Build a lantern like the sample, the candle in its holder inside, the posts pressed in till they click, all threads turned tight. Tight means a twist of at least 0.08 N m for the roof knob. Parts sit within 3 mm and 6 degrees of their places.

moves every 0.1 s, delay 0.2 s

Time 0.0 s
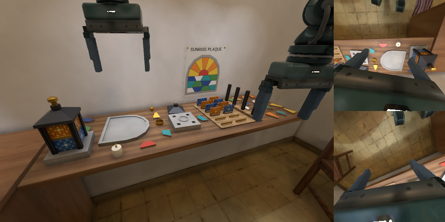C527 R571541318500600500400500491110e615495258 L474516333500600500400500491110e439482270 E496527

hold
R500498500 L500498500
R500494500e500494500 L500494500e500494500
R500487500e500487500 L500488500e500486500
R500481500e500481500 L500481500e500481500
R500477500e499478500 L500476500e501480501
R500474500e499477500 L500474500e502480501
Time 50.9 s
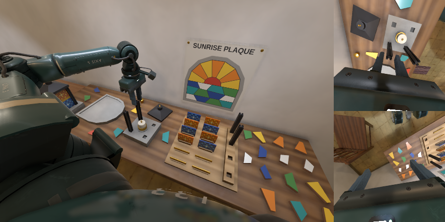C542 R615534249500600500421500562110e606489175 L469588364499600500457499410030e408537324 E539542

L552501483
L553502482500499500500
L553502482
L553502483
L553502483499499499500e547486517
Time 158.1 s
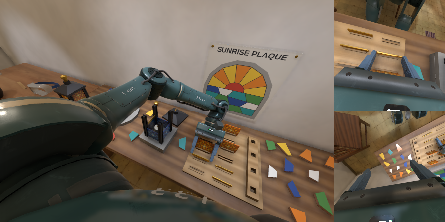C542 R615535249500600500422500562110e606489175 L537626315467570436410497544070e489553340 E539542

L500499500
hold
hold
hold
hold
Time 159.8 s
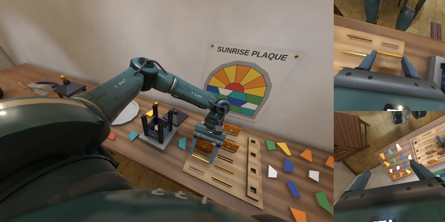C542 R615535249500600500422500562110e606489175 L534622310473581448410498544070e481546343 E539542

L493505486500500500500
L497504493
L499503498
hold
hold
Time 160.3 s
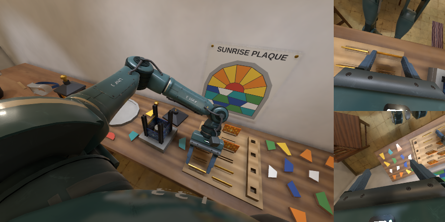C542 R615535249500600500422500562110e606489175 L531624303474582449410499544070e479547343 E539542

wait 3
L501501500
L501503500
L500505500
L500506500
L500506500
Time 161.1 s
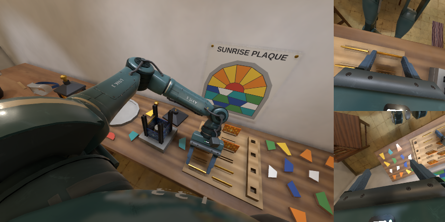C542 R615535249500600500422500562110e606489175 L531625303473582449410499544070e479547343 E539542

L500505500
L500505500e504500499
L500504500
hold
R500500500 L500500500
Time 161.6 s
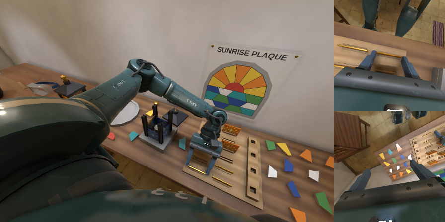C542 R615535249500600500422500562110e606489175 L531628303473581448410499544070e480548343 E539542

hold
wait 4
L500500500500500500511
hold
hold
hold
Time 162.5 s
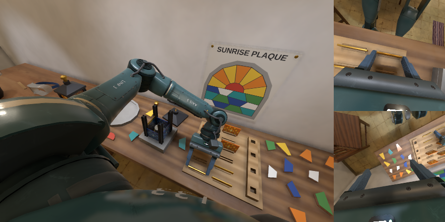C542 R615535249500600500422500562110e606489175 L531628303474582449410499544079e480548343 E539542

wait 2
L500491500
L500483500501499500500
L500482500504495502500
L500485500506491504460
L501487501508488504460
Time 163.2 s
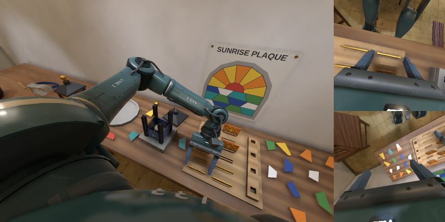C542 R615535249500600500422500562110e606489175 L531622303474583450409497541081e479545344 E539542

L501487501509487504460
L500487501510486504460
L500487501509486504461
L500487501509486504500
L500487501509486504500
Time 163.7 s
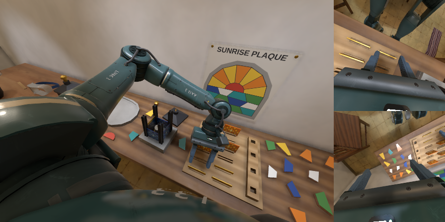C542 R615535249500600500422500562110e606489175 L532615304479588458403485517041e477536344 E539542

L500487500509485503500
L500487500508485503500e498480498
L500487500508486503500e497480498
L500487499508486502500e498482497
L499487498508485502500
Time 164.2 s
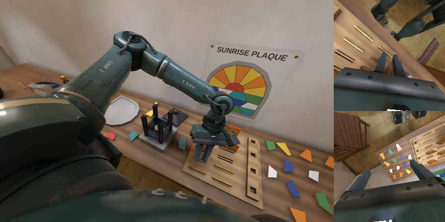C542 R615535249500600500422500562110e606489175 L532609304483593466403478490020e475527343 E539542

L498488497508484502500
L497494496508485501500
L497501495508485501500
L498507495507485501500
L499511497507484500500
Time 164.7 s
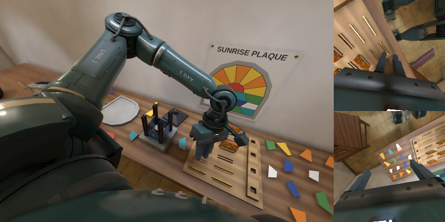C542 R615535249500600500422500562110e606489175 L531604302488596477411479460020e475519342 E539542

L500514500507484500500
L500514500507484499500
L500514500507484499500
L500514501507484499500
L501514502507484499500
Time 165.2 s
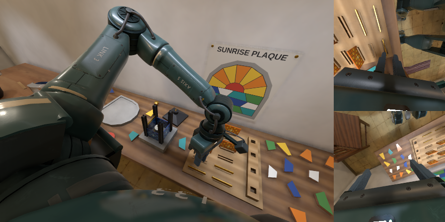C542 R615535249500600500422500562110e606489175 L530611301494599488428487431020e478517340 E539542

L501514501506484498500
L501514501506484497500e506510501
L501514502506485497500e505513502
L500514501504489498500e504513502
L500513500502493499500e502514503
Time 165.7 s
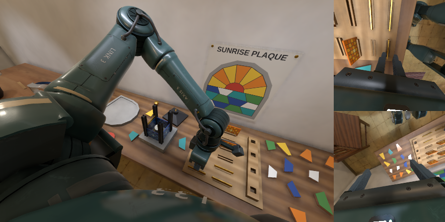C542 R615535249500600500421500562110e606489175 L531618302499600497449497414020e482520340 E539542

L500509500e500513503
L500506501501499500500e497511504
hold
hold
hold
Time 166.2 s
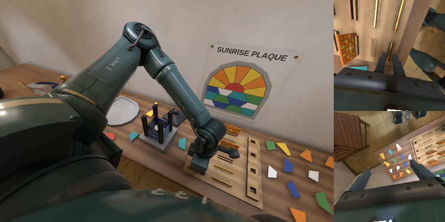C542 R615535249500600500422500562110e606489175 L531623302500600501457500410020e482526342 E539542

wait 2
L500504500499500500500
L500508500
L500510500499500500500
L501509500
L500506500
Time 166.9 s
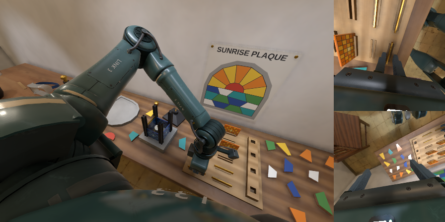C542 R615535249500600500422500562110e606489175 L531625302500600500457500410020e483528342 E539542

L500503500
L500501500
hold
L500500500500500500480
hold
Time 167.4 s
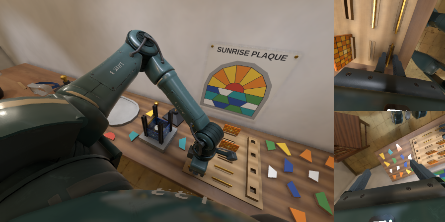C542 R615535249500600500422500562110e606489175 L531628302500600499457499410020e483530342 E539542

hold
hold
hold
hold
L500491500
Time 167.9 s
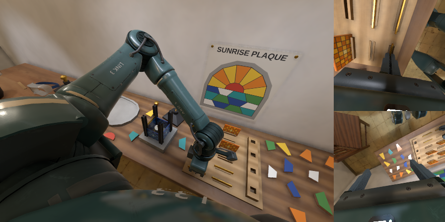C542 R615535249500600500422500562110e606489175 L531628302500600499457499410003e483530342 E539542

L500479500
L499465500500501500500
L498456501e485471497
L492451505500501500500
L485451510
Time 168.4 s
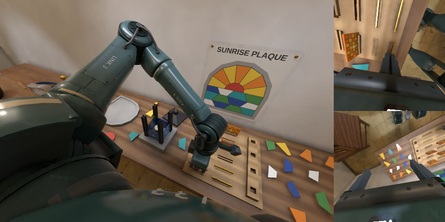C542 R615535249500600500422500562110e606489175 L531614303500600500456500410004e478521341 E539542

L476457517500501501500
L469464523500502501500
L464472527
L461477529e438502492
L460480531500501501500e438509489
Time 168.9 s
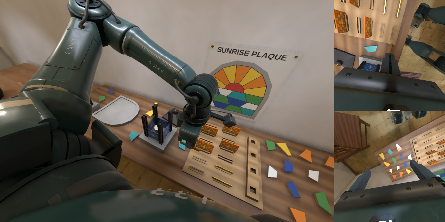C542 R615535249500600500422500562110e606489175 L517593312501600500454500411003e452513340 E539542

L460480531e440515486
L459480531500501501500
L460481531500502501500
L462489530
L466498526
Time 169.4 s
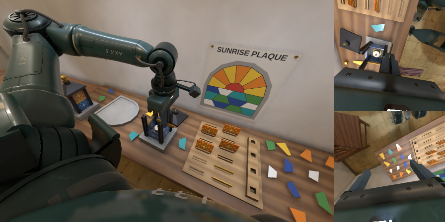C542 R615535249500600500422500562110e606489175 L496582328501600499452500412003e421522332 E539542

L479509517
L492516508
L499515502
L500509500
L499504500
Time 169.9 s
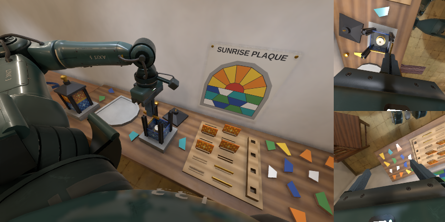C542 R615535249500600500422500562110e606489175 L487585335500600499452499412003e412530327 E539542

L499503500
hold
hold
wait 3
L500504502500501500500
L500509503500502500500
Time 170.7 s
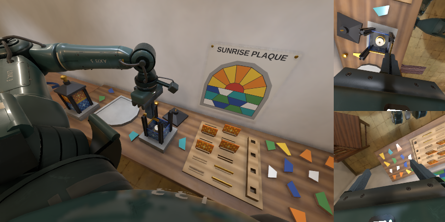C542 R615535249500600500422500562110e606489175 L486587335500600500452499413003e412531327 E539542

L500510502e500506501
L500507500e500507501
L500506500
L500506500
hold
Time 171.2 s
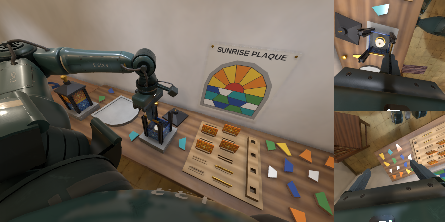C542 R615535249500600500422500562110e606489175 L487591336500600499450499413003e412533327 E539542

hold
hold
L500508500
L500517500
L500525500
